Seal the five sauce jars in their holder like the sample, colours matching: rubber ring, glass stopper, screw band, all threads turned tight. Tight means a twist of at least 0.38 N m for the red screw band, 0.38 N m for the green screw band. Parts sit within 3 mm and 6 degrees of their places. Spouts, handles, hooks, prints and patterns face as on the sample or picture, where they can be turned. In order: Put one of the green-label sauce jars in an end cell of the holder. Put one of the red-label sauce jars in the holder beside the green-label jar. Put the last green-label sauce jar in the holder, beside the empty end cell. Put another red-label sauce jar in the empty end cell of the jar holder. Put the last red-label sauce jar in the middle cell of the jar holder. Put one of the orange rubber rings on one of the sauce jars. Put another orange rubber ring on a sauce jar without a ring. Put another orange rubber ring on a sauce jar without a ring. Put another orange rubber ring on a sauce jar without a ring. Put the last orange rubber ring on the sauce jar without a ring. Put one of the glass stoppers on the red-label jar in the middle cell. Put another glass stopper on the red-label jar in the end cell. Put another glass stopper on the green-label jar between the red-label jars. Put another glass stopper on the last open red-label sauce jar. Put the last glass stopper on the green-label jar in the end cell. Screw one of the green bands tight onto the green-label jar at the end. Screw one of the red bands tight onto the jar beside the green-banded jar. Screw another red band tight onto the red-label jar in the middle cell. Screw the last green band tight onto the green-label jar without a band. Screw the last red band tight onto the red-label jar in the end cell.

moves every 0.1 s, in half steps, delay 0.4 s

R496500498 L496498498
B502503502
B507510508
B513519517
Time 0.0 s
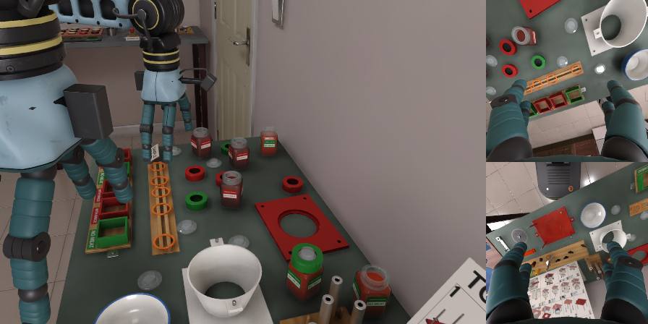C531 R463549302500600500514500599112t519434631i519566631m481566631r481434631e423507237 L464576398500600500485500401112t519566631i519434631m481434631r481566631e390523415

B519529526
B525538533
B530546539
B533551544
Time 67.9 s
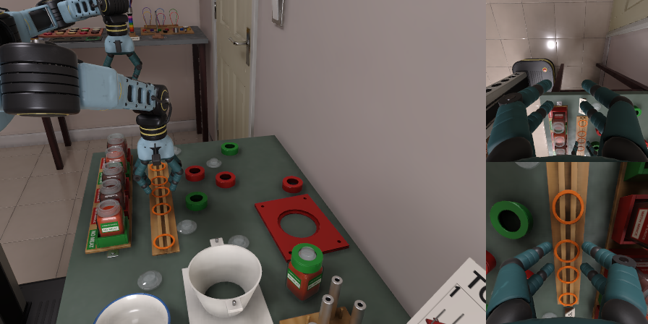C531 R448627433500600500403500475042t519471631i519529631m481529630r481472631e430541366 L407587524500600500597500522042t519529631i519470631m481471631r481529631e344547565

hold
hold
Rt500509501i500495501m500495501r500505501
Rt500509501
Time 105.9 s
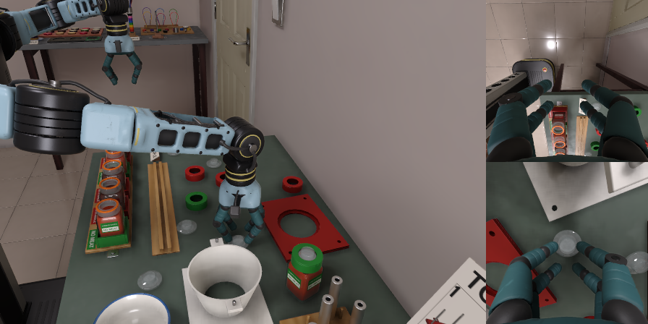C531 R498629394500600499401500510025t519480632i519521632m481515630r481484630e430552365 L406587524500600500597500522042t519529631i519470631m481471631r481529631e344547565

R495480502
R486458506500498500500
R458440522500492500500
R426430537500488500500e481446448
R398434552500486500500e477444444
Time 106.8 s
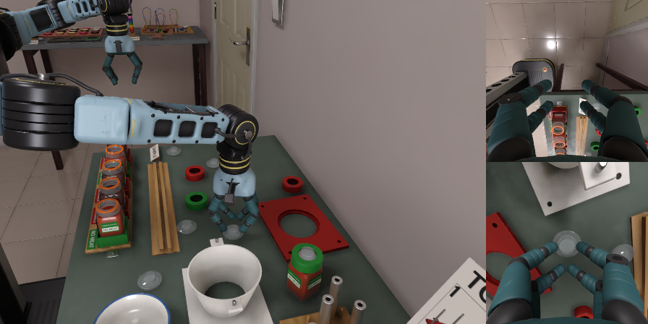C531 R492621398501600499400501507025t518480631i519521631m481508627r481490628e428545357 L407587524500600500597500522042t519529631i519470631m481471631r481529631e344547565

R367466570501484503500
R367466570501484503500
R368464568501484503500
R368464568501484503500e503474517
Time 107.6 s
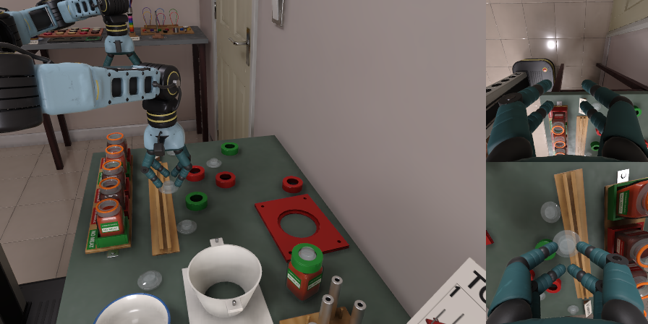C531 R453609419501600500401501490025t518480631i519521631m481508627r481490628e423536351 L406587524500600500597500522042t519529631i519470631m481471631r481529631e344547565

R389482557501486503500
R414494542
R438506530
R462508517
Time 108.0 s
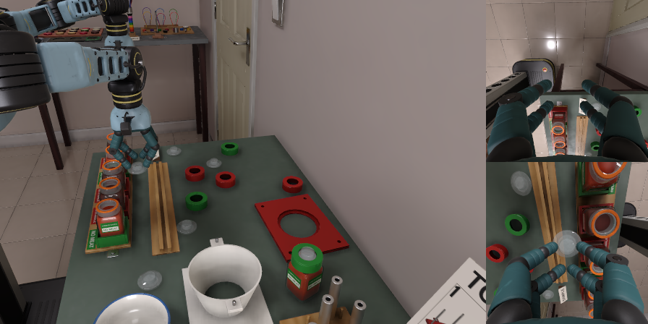C531 R436604429501600500402501482025t518480631i519521631m481508627r481490628e425532355 L406587524500600500597500522042t519529631i519470631m481471631r481529631e344547565

hold
hold
hold
hold
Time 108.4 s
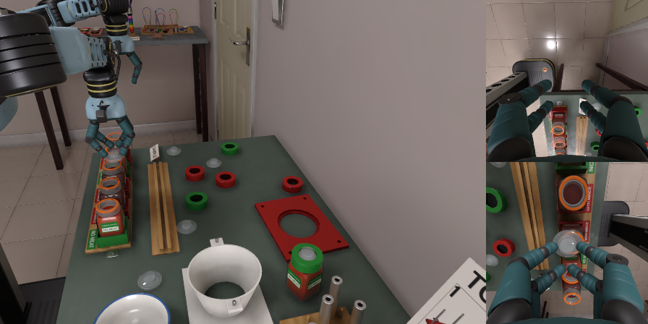C531 R421602437500600500403500476025t518480631i519521631m481508627r481490628e427530363 L406587524500600500597500522042t519529631i519470631m481471631r481529631e344547565

hold
R499508497
R500516496
R500522496
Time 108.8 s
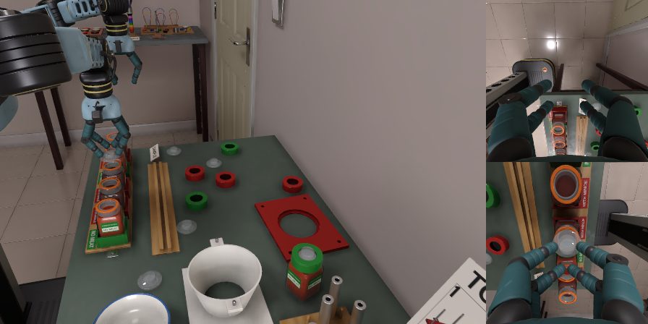C531 R419603438500600500403500476025t518480631i519521631m481508627r481490628e427530364 L406587524500600500597500522042t519529631i519470631m481471631r481529631e344547565

R500524496
R499520497
R499516497
R498510499
hold
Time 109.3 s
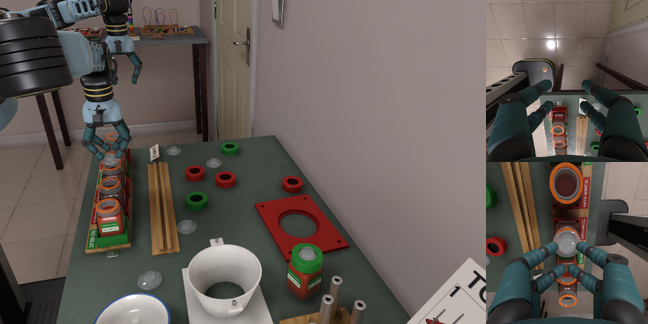C531 R419606438500600500403500476025t518480631i519521631m481508627r481490628e428532364 L406587524500600500597500522042t519529631i519470631m481471631r481529631e344547565

hold
hold
R499500497501500498500t500507498i500488497m500502501r500499501
R499494497t500502499i500495498m500508502r500493502
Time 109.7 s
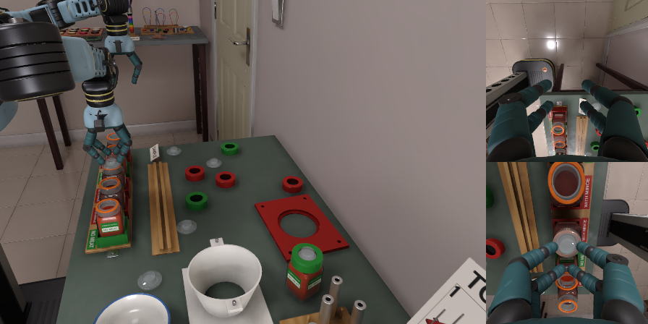C531 R419608438500600500403500476025t518480631i519521631m481508627r481490628e428533364 L406587524500600500597500522042t519529631i519470631m481471631r481529631e344547565

R500478496501502498500t500497500i500502500m500515503r500487503e494484495
R506462492500506500500t500495500i500504500m500515503r500486503
R537456476500518500500i500505500
R569462456500530500500
R597480439500538500500
R610500427500542500500
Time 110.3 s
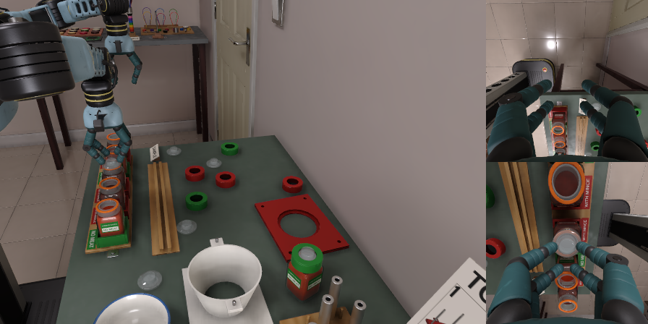C531 R419607437501600500403501476027t518478631i519521631m481517630r481482630e427531364 L407587524500600500597500522042t519529631i519470631m481471631r481529631e344547565

R616514424500542500500e481518448
R619524423500542500500
R618528425501544498500
R618530425499544497500
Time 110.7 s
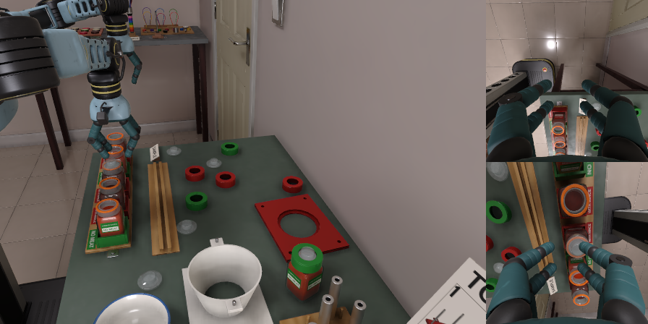C531 R430601431500600500400500491034t518475631i519525631m481525631r481475631e424531355 L406587524500600500597500522042t519529631i519470631m481471631r481529631e344547565

R618536425499544497500
R614544427498542499500
R599556435498540499500
R579562448499534497500e512522512
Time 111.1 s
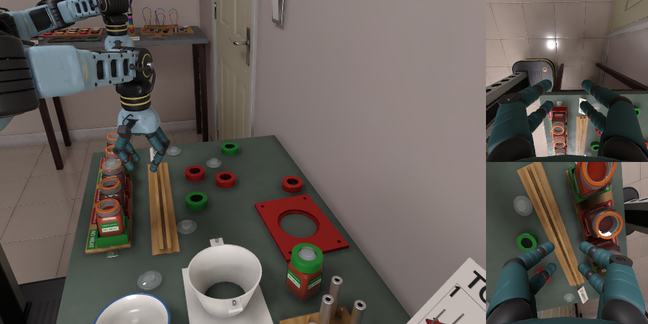C531 R448605420499600501401499514035t518475631i519525631m481525631r481475631e422535349 L406587524500600500597500522042t519529631i519470631m481471631r481529631e344547565

R553560466499524497500e510520512
R530550479499516497500
R513534491
hold
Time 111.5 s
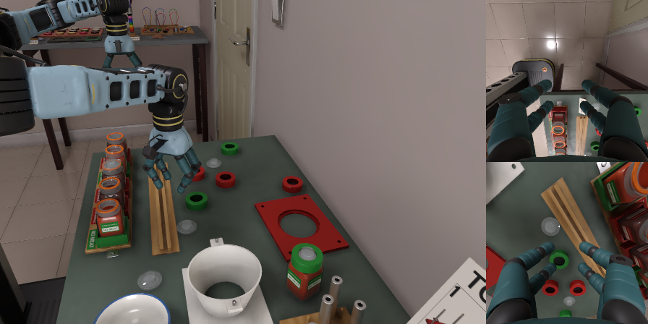C531 R465612410499600501406499535035t518475631i519525631m481525631r481475631e423539348 L407587524500600500597500522042t519529631i519470631m481471631r481529631e344547565

hold
hold
hold
hold
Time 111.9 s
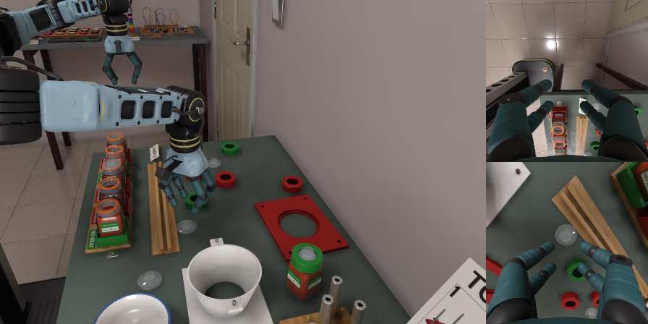C531 R470619406500600500410500544035t518475631i519525631m481525631r481475631e424541349 L407587524500600500597500522042t519529631i519470631m481471631r481529631e344547565

R498516499t500502499i500497499m500497499r500504499
R496534498t500507498i500489497m500489497r500512497
R496550498t500502500i500496499m500496499r500505499
R498552499t500507498i500489497m500488497r500512496
R498542499t500498502i500504502m500504502r500495502
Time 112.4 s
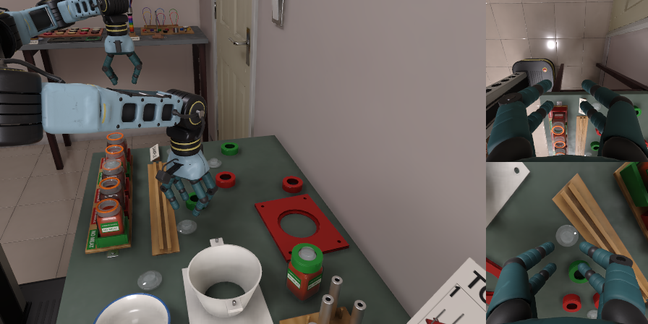C531 R471620406500600500410500544035t518475631i519525631m481525631r481475631e424542350 L406587524500600500597500522042t519529631i519470631m481471631r481529631e344547565

R498528499t500498501r500494502
R498516499
Ri500503501
Rm500502500r500498500
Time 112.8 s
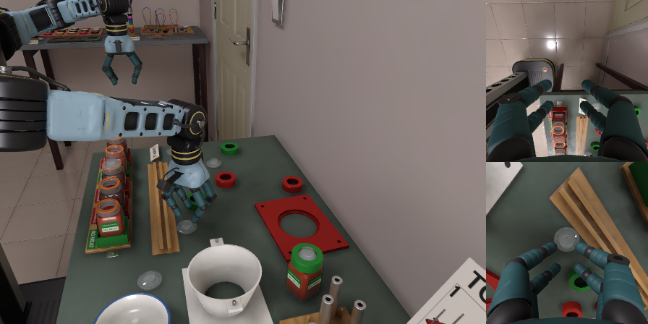C531 R471627406500600500410500544020t518481629i519517629m481516629r481485629e425545351 L407587524500600500597500522042t519529631i519470631m481471631r481529631e344547565

hold
hold
hold
Rt500499501
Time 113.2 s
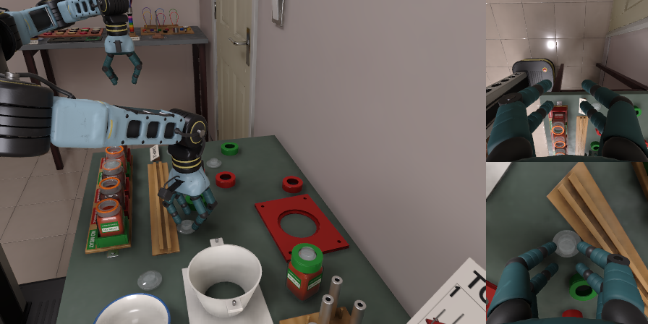C531 R471630406500600500410500544028t518478631i519522631m481523631r481477631e425546351 L406587524500600500597500522042t519529631i519470631m481471631r481529631e344547565

Ri500502500
Rt500505500i500495500m500494500r500506500
Ri500496500m500495500r500505500
Rt500505498i500493498m500493498r500507498
Rt500508497i500487496m500489496r500511496
Rt500510496i500484494m500488495r500512495
Rt500510497i500484495
R498498499
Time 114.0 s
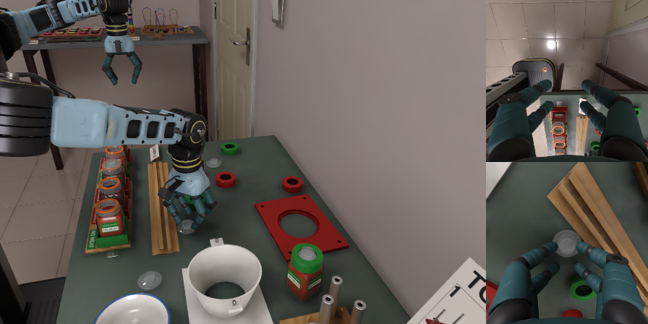C531 R471629406500600500410500544025t518479631i519521631m481518631r481482631e425546351 L406587524500600500597500522042t519529631i519470631m481471631r481529631e344547565

R497482501500496500500m500499500r500501500
R494460504500492500500
R479428516500486500500e494466495
R462408532500478500500e493456496
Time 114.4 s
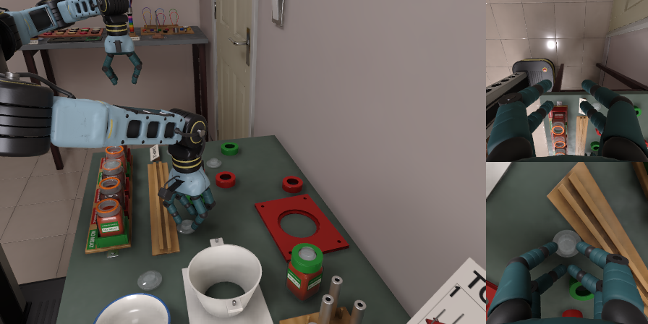C531 R471629406500600500410500544025t519479631i519521631m481507626r481493626e425546351 L406587524500600500597500522042t519529631i519470631m481471631r481529631e344547565

R439406550500472500500
R424416567500468500500
R410434578499468502500
R404446584499468502500
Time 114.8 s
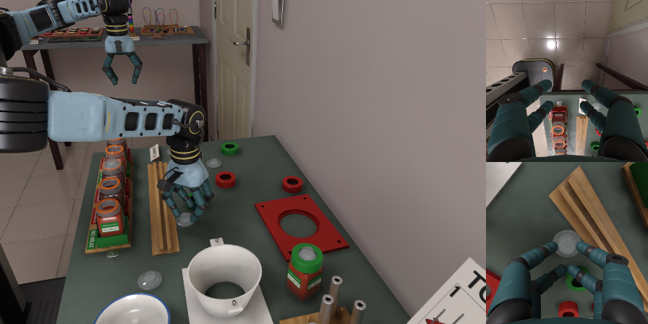C531 R468621408500600500408500538025t519479631i519521631m481508627r481492627e424542350 L407587524500600500597500522042t519529631i519470631m481471631r481529631e344547565

R398456588499468502500e514468545
R397460590500466500500
R395462591500466500500
R395462591500466500500
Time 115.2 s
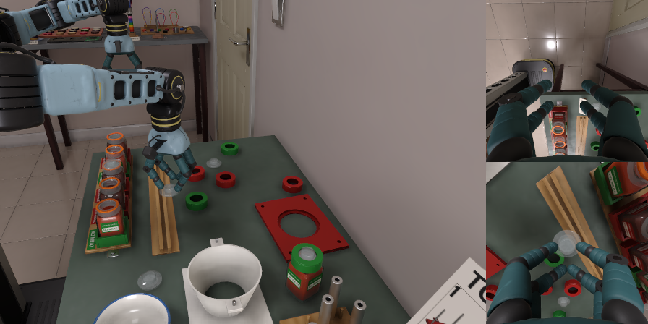C531 R456610419500600500403500522025t519479631i519521631m481508627r481492627e424537352 L406587524500600500597500522042t519529631i519470631m481471631r481529631e344547565

R395462591501468503500
R395464591501468503500e514474580
R396468591501468503500e511474586
R396474591502468501500
